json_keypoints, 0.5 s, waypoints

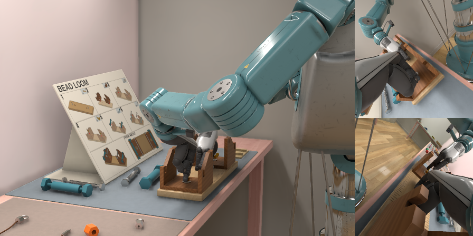R 385 -7 13, 1 5 -100, -1 100 5, 7, tips 17 31 103, 18 63 105, 6 43 72. L 393 136 49, 0 0 -100, 13 99 0, 0, tips 21 -44 81, 18 -43 123, 6 -44 74. Base. Camera -91 1437 471, 36 -92 -19, -93 -36 0
{"right": {"points": [383.7, -13.3, 132.6, 384.8, -20.6, 12.1, 384.5, 6.4, 13.5], "thumb": [16.9, 31.0, 102.9], "index": [18.1, 62.8, 105.4], "middle": [6.3, 43.3, 72.2]}, "left": {"points": [392.9, 136.4, 169.4, 393.9, 146.3, 49.4, 391.4, 126.4, 49.4], "thumb": [21.5, -43.6, 80.5], "index": [18.1, -42.9, 122.8], "middle": [6.0, -43.6, 74.3]}, "base": [0.0, 0.0, 0.000]}

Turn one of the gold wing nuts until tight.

{"right": {"points": [382.4, -14.3, 122.8, 382.9, -24.2, 2.2, 382.4, 7.1, 3.7], "thumb": [17.1, 28.6, 105.9], "index": [17.1, 65.8, 107.5], "middle": [6.3, 43.4, 72.8]}, "left": {"points": [408.4, 131.5, 168.5, 409.3, 141.1, 48.5, 406.8, 121.3, 48.5], "thumb": [21.5, -44.1, 80.7], "index": [16.5, -50.4, 124.9], "middle": [6.0, -43.6, 74.2]}, "base": [0.0, -0.1, 0.000]}
